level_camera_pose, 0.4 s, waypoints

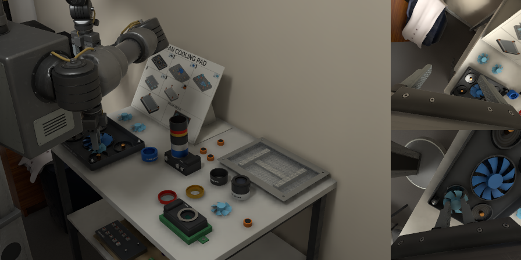R -362 863 1412, 0 100 0, 3 0 100, 23. L -437 709 1785, 0 100 0, 83 0 -55, 110. Base. Camera 929, -1 50 87, 100 3 0
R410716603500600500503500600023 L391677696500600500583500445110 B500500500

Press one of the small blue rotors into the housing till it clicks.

R410718603500600500503500600000
